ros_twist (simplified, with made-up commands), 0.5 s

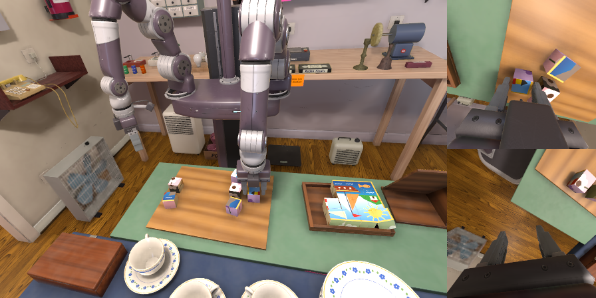R 288 -303 901, 0 0 -100, 76 64 0, 60. L 388 147 812, -17 -1 -99, 10 -100 -1, 48. Base. Camera 894 202 1357, -78 -22 -59, -20 98 -9

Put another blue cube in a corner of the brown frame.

right_twist: {linear: {x: 0.000, y: 0.000, z: 0.000}, angular: {x: 0.00, y: 0.00, z: 0.00}}
right_gripper: {position: 0.060}
left_twist: {linear: {x: 0.000, y: 0.000, z: -0.002}, angular: {x: 0.00, y: 0.00, z: 0.00}}
left_gripper: {position: 0.008}
cmd_vel: {linear: {x: 0.000, y: 0.000}, angular: {z: 0.000}}
